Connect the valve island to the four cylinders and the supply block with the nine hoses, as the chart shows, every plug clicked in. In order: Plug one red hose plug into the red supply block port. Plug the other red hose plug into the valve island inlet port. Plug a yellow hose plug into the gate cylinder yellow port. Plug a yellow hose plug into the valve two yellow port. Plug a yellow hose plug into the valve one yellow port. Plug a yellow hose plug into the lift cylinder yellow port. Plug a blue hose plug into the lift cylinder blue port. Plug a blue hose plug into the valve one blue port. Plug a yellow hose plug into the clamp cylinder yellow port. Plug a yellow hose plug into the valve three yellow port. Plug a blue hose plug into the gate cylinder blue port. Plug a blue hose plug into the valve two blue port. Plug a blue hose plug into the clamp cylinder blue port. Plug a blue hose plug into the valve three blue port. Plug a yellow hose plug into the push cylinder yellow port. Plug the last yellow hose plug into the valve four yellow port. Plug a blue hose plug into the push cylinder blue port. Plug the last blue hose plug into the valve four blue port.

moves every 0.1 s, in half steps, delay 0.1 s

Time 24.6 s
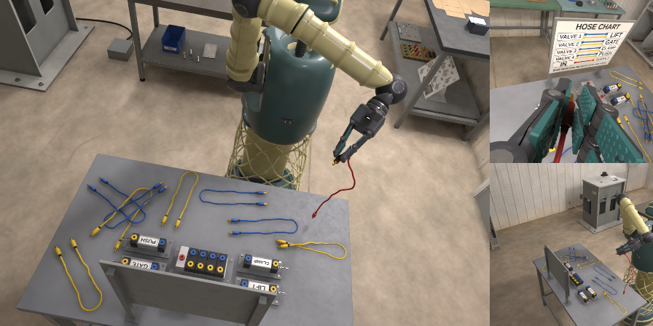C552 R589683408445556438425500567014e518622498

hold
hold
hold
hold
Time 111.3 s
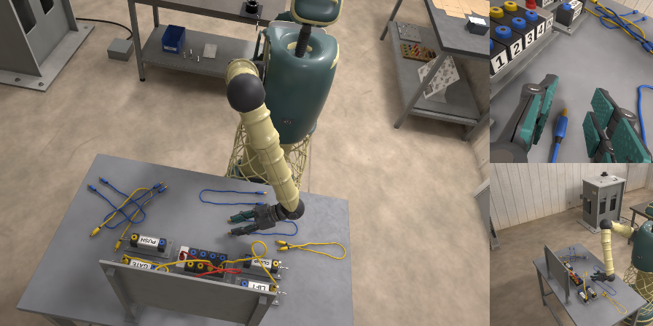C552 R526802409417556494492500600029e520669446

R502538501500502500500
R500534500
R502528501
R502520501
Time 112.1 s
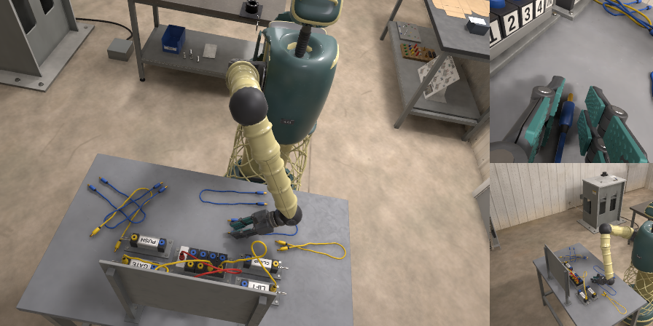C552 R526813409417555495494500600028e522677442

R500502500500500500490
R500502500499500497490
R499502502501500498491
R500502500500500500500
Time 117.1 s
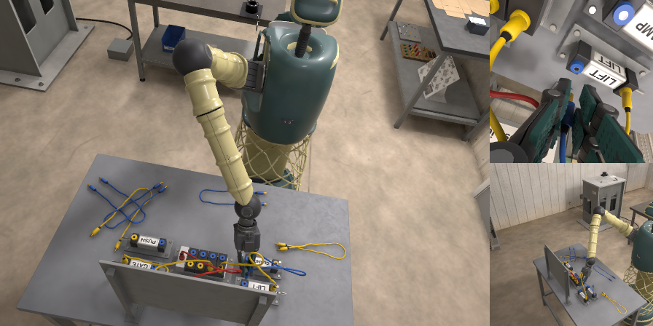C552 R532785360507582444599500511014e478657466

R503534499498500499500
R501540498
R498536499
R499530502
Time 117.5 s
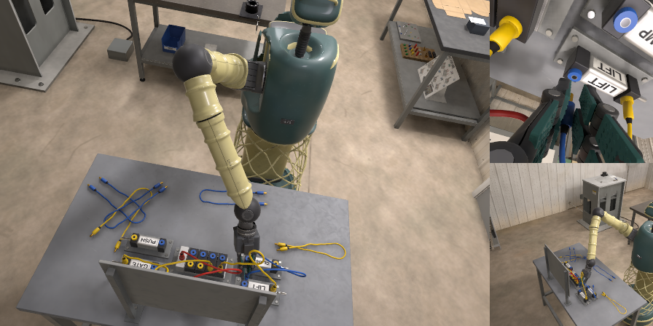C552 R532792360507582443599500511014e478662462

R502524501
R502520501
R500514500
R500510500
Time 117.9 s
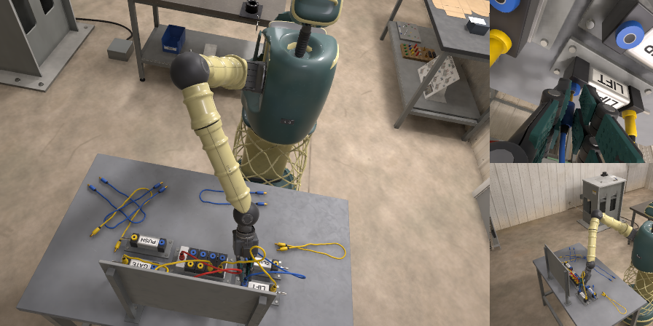C552 R532798360507582443599500511014e476665460

R502508501
R500506500
hold
hold
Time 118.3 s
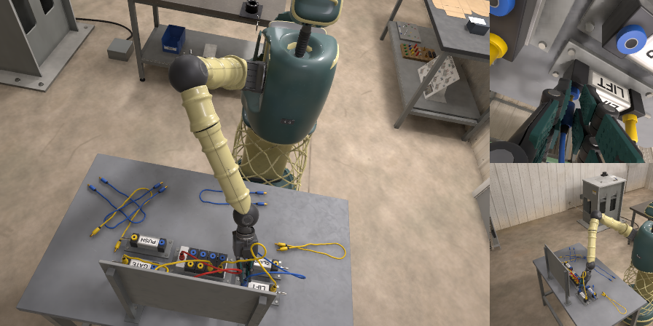C552 R532799360507582443599500512014e476666459

hold
R500514500
R500524500
R500528500
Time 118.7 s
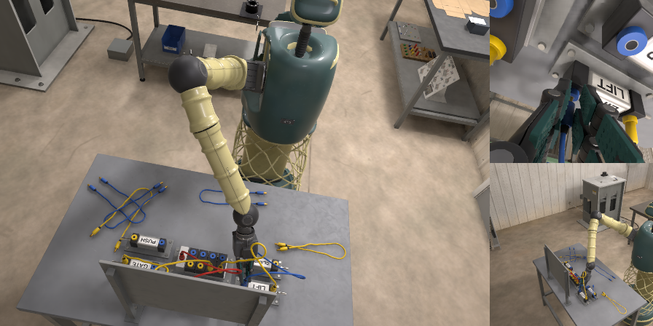C552 R532800360507581442599500511014e475668458

R499528502
R499528502
R501520498
R500510500
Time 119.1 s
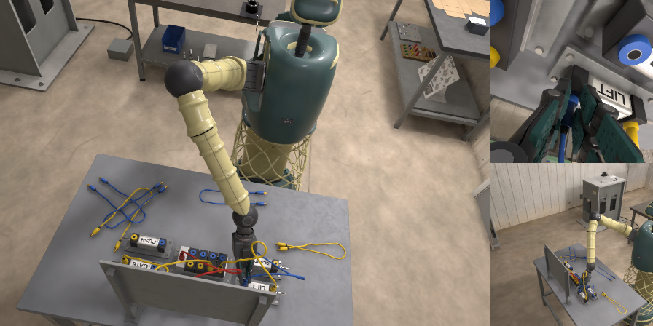C552 R532802360507581441599500511014e473670458

R499504502
R499502502
R499498502
hold
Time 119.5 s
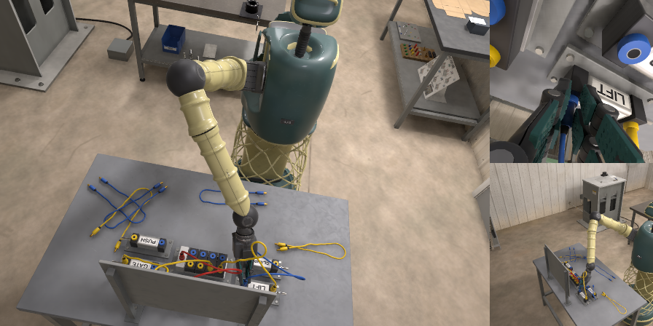C552 R532802360507582443599500512014e475669458

hold
R500498500500500500511
hold
hold
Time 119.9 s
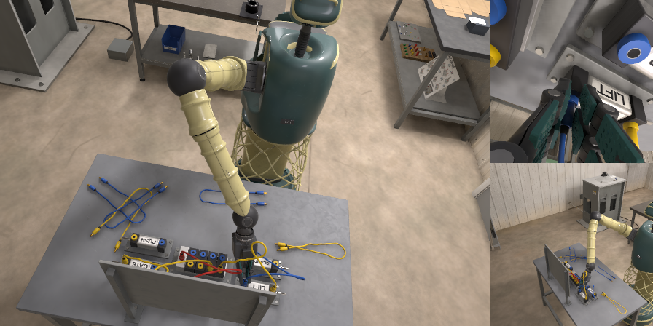C552 R532802360507582443599500512017e475669458

hold
R500486509
R499458524
R498446535505498503500e511444537
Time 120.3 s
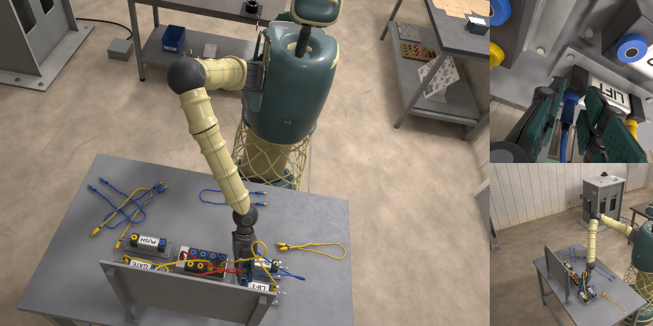C552 R532798362507582443599499511025e474665461

R501458538514494507500e520448530
R503474538522490509500e504470522
R502484537528488512500e475500514
R503498539536484518500e464528495
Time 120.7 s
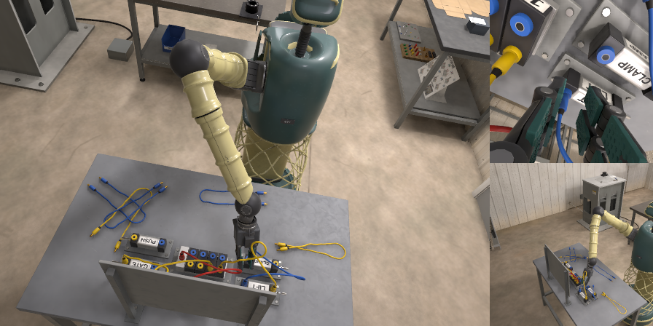C552 R532791370505589456598504518025e474658467

R507514544545480523500
R513522549551478528500
R517522556554476534500
R519520561556478540500e572526447
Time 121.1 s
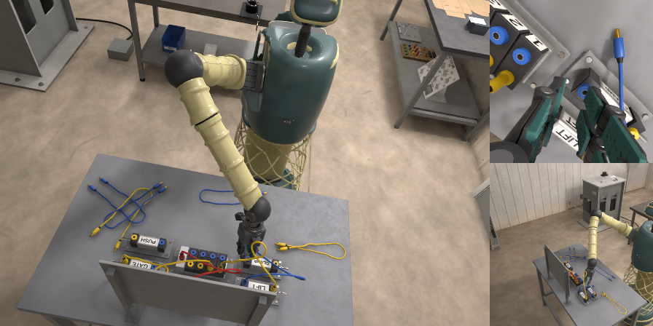C552 R534794381489599489592514536025e476665460

R518518563554480543517e593524444
R519520556548484542500e605522448
R519522547538486539500e604524454
R515518537529490532500e586524463
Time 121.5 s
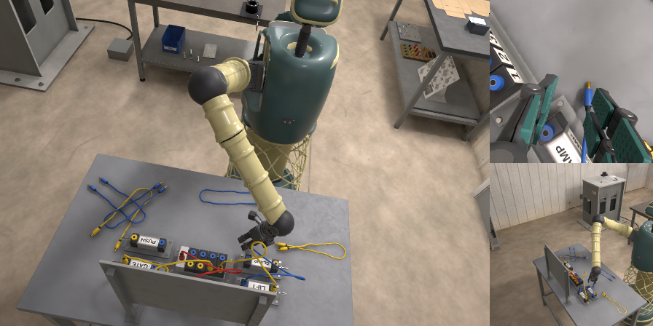C552 R537798393460590519581524554042e496670450

R510516525521494524500
R506512514512496515500
R504508506505498507500
hold
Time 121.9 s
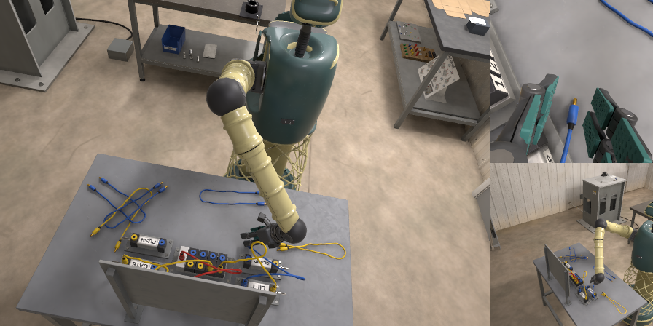C552 R539801397449582527576528559042e506673446

hold
hold
hold
R499500502
R499504502500500500486
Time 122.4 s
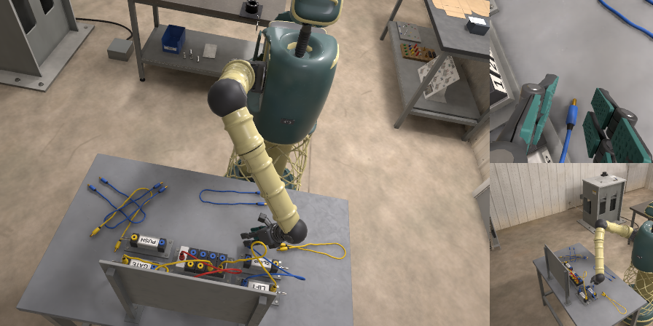C552 R539801397449582527575528559042e506673445

R500520500501500503500
R500536500
R501538498
R500530500e502524487
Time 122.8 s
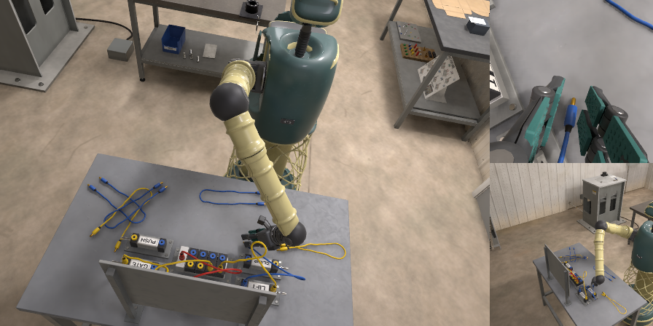C552 R538807397448581527575529559028e508677443

R501522503500500500500
R502518501
R503512499
R500508500
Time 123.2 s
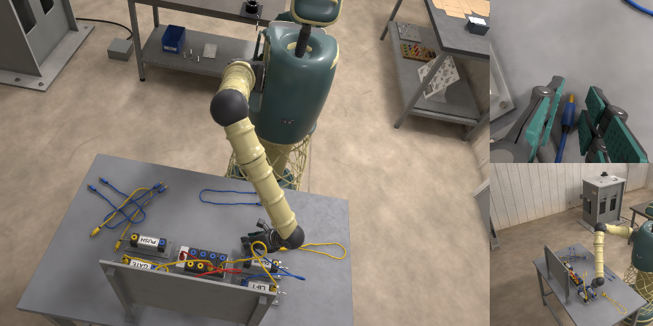C552 R539811397447581527575529559028e508680441

hold
hold
R502498501500500500479
hold
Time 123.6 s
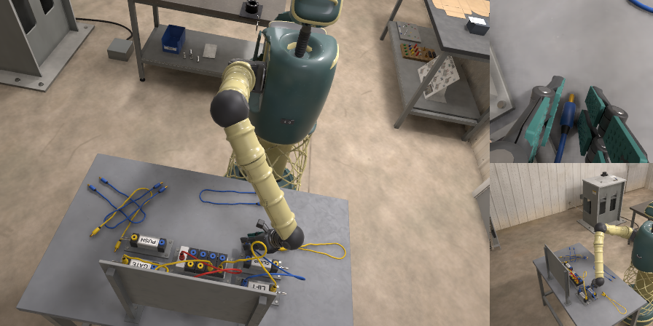C552 R538811397448581527575529559028e508680441

hold
R500500500
hold
hold
R500470500
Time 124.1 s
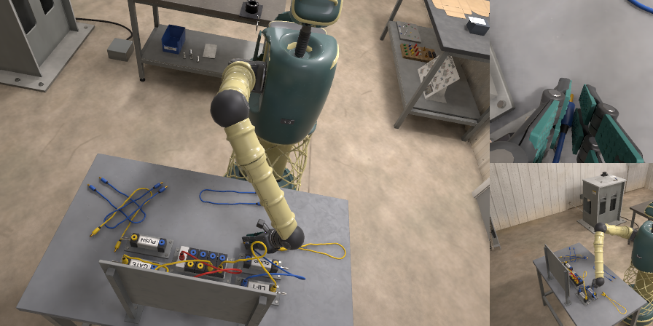C552 R538811397448581527575529559014e508680441

R496442498497502496500e478462522
R480436490485506481500e427448542
R458448481470510467500e381446559
R447462476459514457500
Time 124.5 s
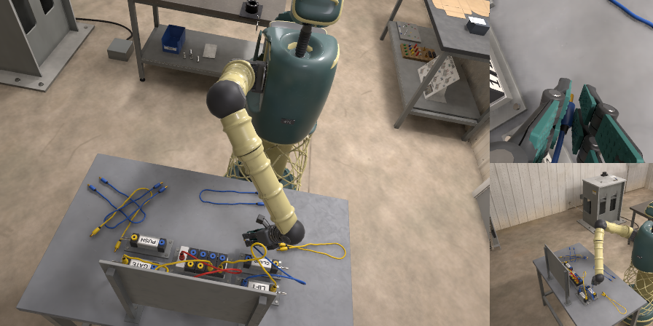C552 R536801395456587522579527555014e494670450

R445470472454516454500
R447466471452518458500
R451458473448520460500e380472592
R453456474446522464500e403470590
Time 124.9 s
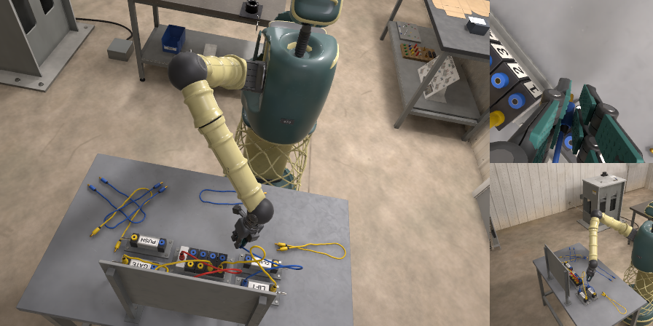C552 R524793389487599492592515537014e466662468

R452458476446522469500e431464584
R460464478452520476500e467462566
R471472483460518482500e490466546
R479482487471514487500
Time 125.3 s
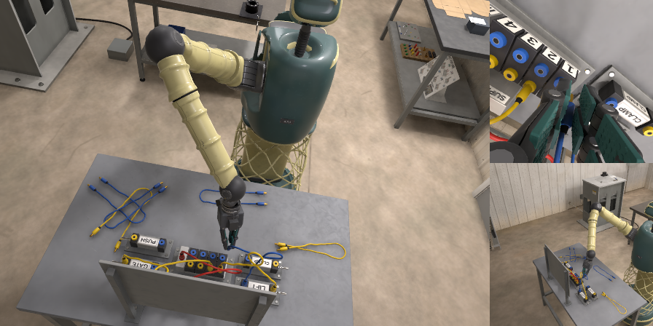C552 R514785384503590457598505518014e457655482

R485488490479510492500
R492494494488506496500
R496498498495502497500
R500500500
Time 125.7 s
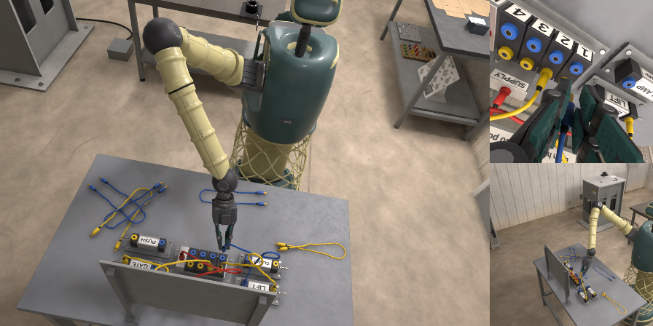C552 R512783382505584445599502512014e454655485

hold
R503500499
hold
hold
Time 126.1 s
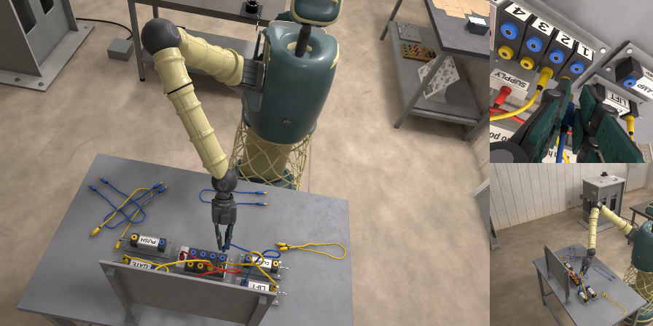C552 R512783382505583445599501512014e453655485

hold
R499516502497500501500
R497532501496500500500
R498538499496500500500
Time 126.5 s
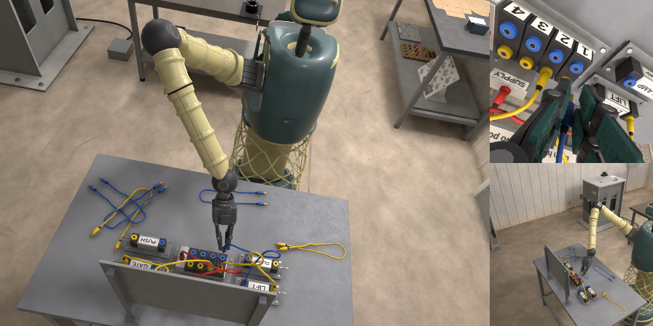C552 R512785382505583444599502512014e451658483

R499536502
R499530502
R502526501
R502520501
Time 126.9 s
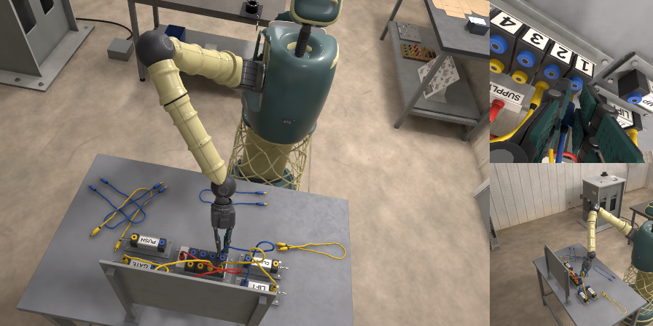C552 R511793382505582443599502512014e448665480

R500514500
R500510500
R502508501
hold
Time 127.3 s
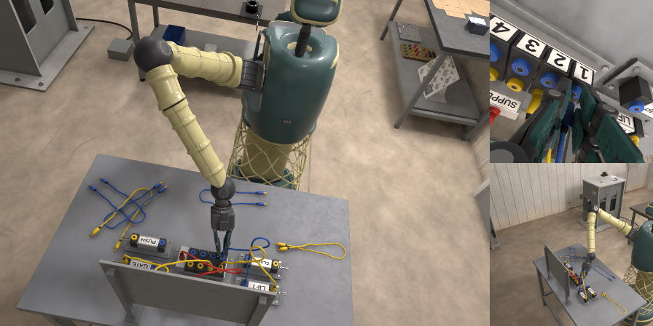C552 R511795382505582442599502512013e447667479

hold
R502496501
R502482501
R503464499
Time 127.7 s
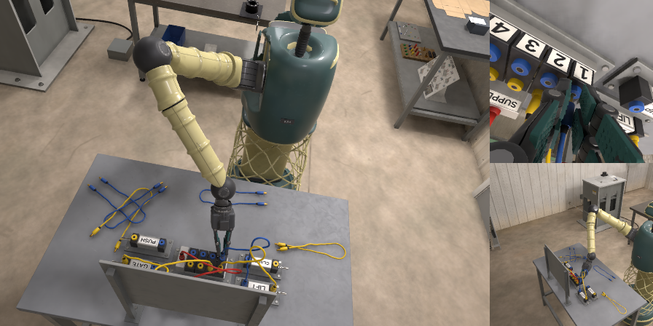C552 R511795382505582443599502512013e448666480

R504452502e525456522
R501454503e524456523
R499460502e517466520
R500474500e509478513
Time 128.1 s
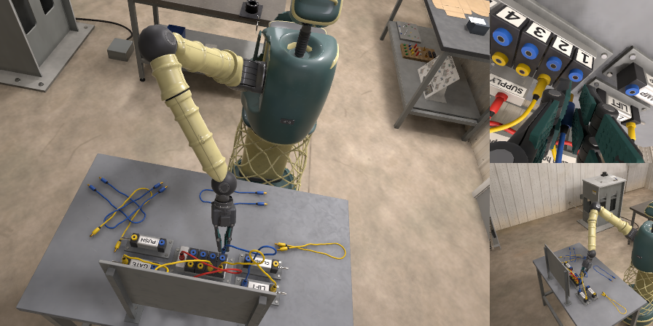C552 R511786382505582443599502512013e452657484

R500488500e506490505
Re501498503
hold
R500498500
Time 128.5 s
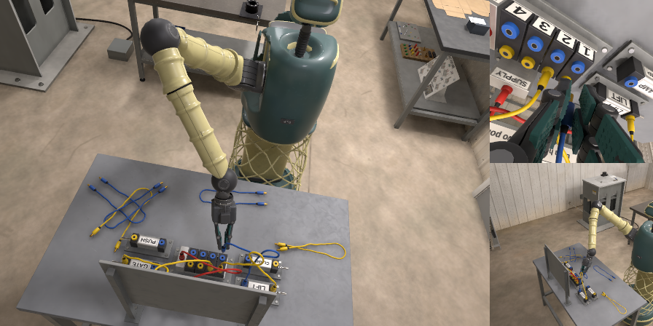C552 R511783382505582443599502512013e453656485

hold
R500502500
R503518499
R503532499
R501536498
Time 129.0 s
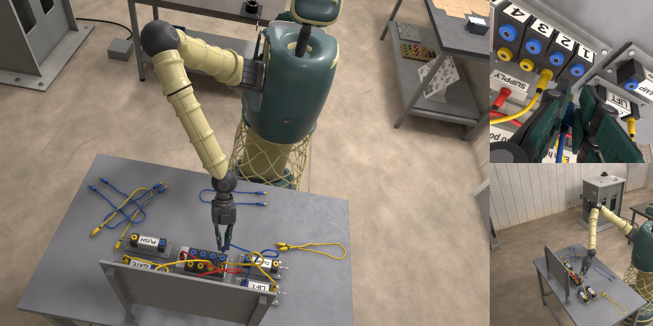C552 R511786382505582443599502512013e452657484

R500536500
R502530501
R502524501
R501518503
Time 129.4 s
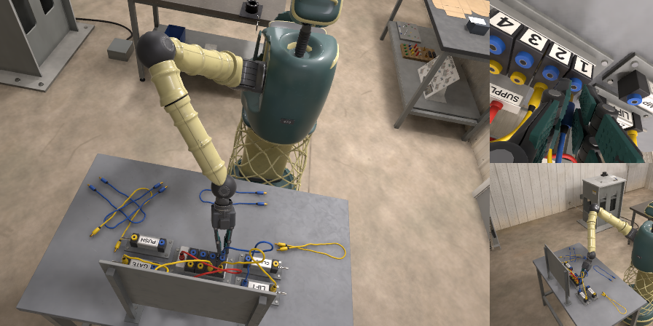C552 R512794382505582443599502512013e449664479

R501514503
R499506502
hold
R498500499
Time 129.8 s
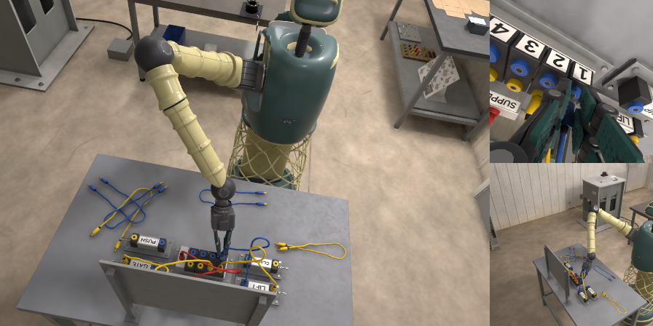C552 R511796382505582443599502512013e448666479

R499500497
R502500496
hold
R504502497
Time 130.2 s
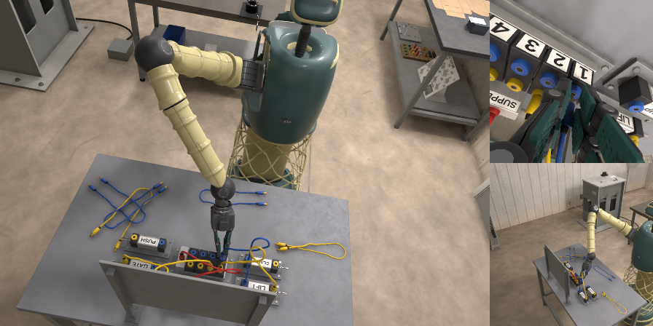C552 R511795382505582443599502512014e448666479

R504502500
hold
R503502504
R501500503
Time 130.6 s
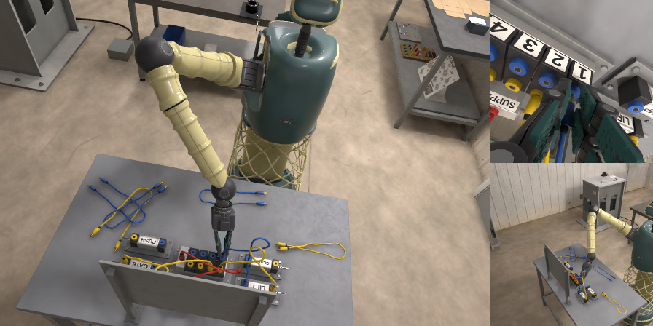C552 R512796382505582443599502512014e448666478

R499500502
R497502501
R500506500
hold
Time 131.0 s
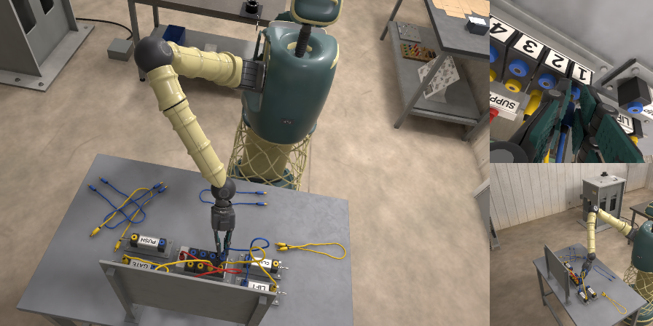C552 R512796382505582443599502512014e448667478

R498504499
hold
hold
R500512500
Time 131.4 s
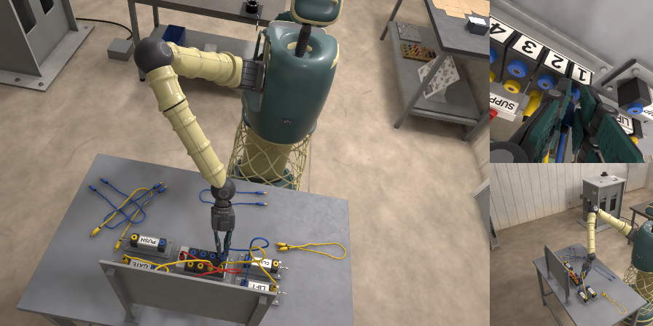C552 R512796382506582443599502512014e448667478

R500522500
R498530499
R498530499
R498528499
